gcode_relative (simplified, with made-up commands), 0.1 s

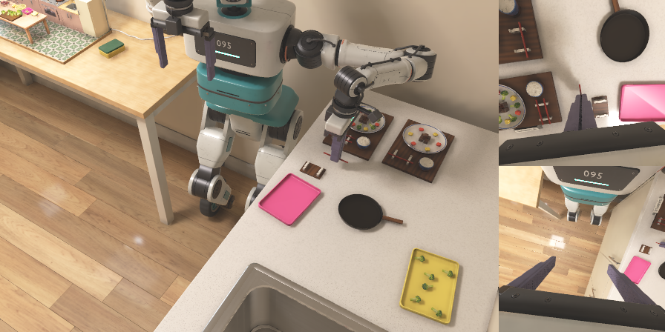R 373 4 278, 0 0 -100, 0 100 0, 128. L 295 412 43, 0 0 -100, 99 -14 0, 3. Base. Camera 1239 559 991, -63 -27 -73, -40 92 0

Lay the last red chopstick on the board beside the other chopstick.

T2 G91 G1 X-11.8 Y18.8 Z2.9 A0.0 B0.0 C-0.3 S4.7
